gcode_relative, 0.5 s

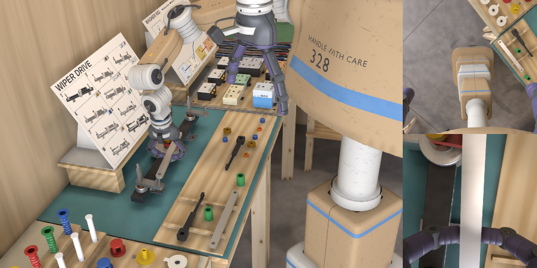R 308 -460 85, -12 -12 -99, -70 71 0, 13, tips 0 -15 128, 0 15 129. L 347 22 526, 0 0 -100, 0 -100 0, 126, tips 0 75 146, 0 -74 147. Base. Camera 802 607 915, -42 -73 -54, -84 54 -7

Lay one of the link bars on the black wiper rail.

T1 G91 G1 X0.7 Y0.3 Z-3.9 A1.3 B-1.2 C-0.3 S0.0
T1 M100 (thumb) 0.0 1.1 0.8
T1 M100 (index) 0.0 -1.4 0.9
T2 G91 G1 X0.7 Y-0.4 Z-0.2
